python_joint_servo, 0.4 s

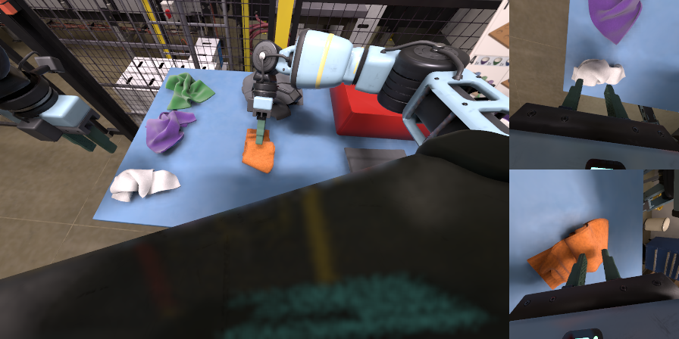R joints 107 30 -92 77 -62 92 -18, 479 -131 66, -52 26 -81, -73 35 58, 28. L joints 124 51 -92 107 96 -92 34, 489 250 173, 0 -1 -100, -38 -92 1, 40. Torso joints 405. Base. Head -17 63. Camera 174 -19 490, 43 -13 -89, -30 -95 0
right.servo_j([1.869, 0.521, -1.610, 1.349, -1.087, 1.598, -0.320])
right.gripper.move(0.028)
left.servo_j([2.171, 0.889, -1.606, 1.875, 1.678, -1.602, 0.593])
left.gripper.move(0.040)
torso.move(0.405)
base.move(0.000, 0.000, 0.000)
head.move(-0.302, 1.099)

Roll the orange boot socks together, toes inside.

right.servo_j([1.959, 0.579, -1.644, 1.611, -1.260, 1.489, -0.121])
right.gripper.move(0.034)
